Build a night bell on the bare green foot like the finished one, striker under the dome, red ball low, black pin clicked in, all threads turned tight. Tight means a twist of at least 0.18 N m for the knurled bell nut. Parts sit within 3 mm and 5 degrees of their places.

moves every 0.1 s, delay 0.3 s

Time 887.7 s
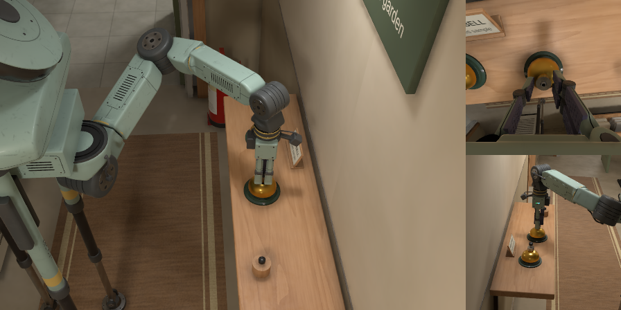C547 R524739456500600500495500400034e455687515

R500500500500445500500e501501500
R500500500500446500500e499497499
R500500500500445500500e500498499
R500500500500448500500e499496499
R500500500500467500500
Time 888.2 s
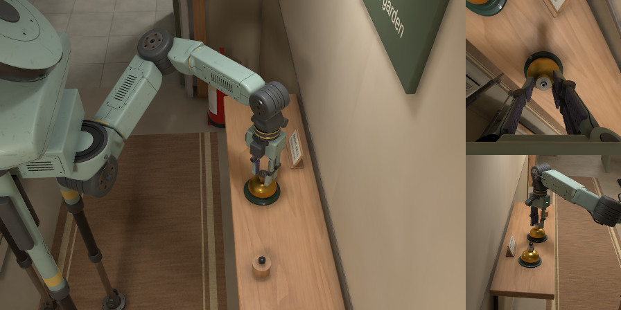C547 R524739456500600500586500449034e455688515

hold
hold
hold
R500500500500511500466
R500500500500524500500
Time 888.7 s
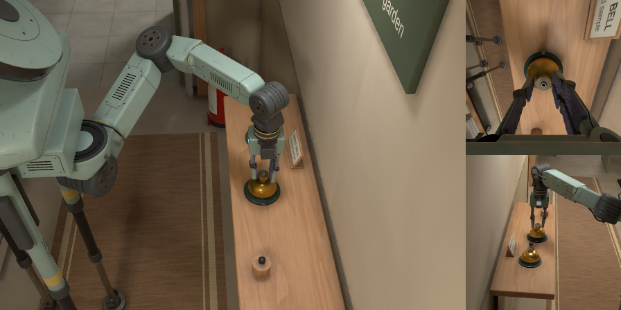C547 R523739456500600500600500506034e455686514

R500500500500538500500
R500500500500548500500
R500500500500554500500
R500500500500555500500e508521503
R500500500500556500500e505512501
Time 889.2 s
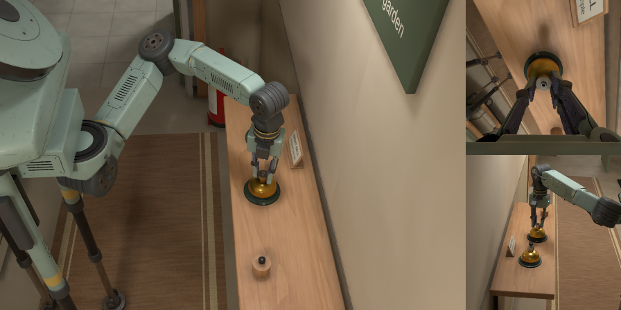C547 R524739456500600500594500467026e456689515

R500500500500555500500e502504500
R500500500500554500500e501501500
R500500500500555500500e499498500
R500500500500556500500
R500500500500556500500e500500500
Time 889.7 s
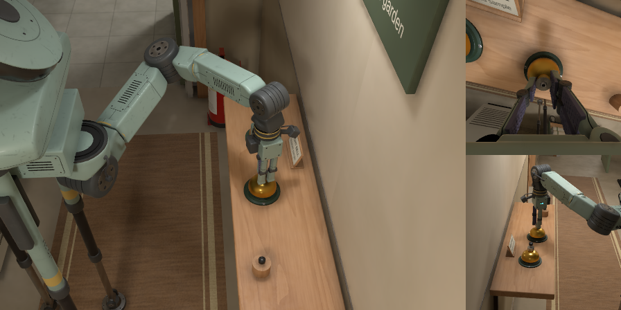C547 R524739456500600500525500403025e458696516

R500500500500555500500e499499500
R499500500500555500500e500500500
R499500500500556500500e499498500
R499500501500555500500
R500500501500554500500e498497500
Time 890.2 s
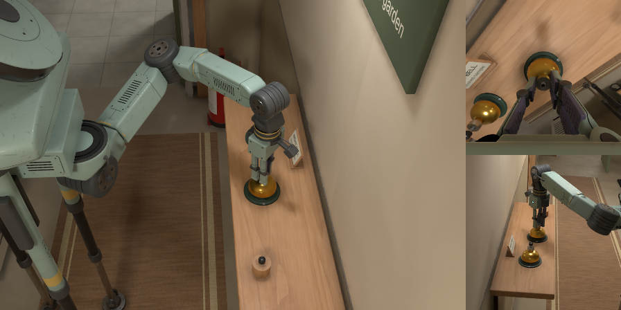C547 R524739456500600500440500420025e458696516

R500500501500555500500
R500500501500556500500e501503500
R500500501500556500500e499499500
R500500501500555500500
R500500501500556500500e498496500
